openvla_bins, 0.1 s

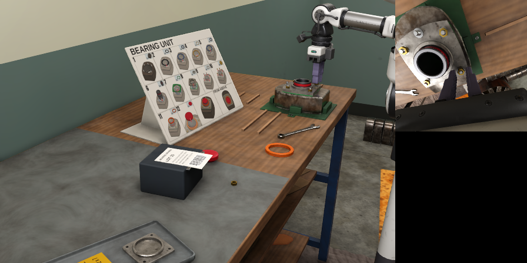R 421 -185 1542, 0 93 38, 61 -30 74, 19. Base. Camera 1360, 0 -93 -38

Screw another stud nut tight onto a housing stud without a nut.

128 128 128 128 92 113 45 128 128 128
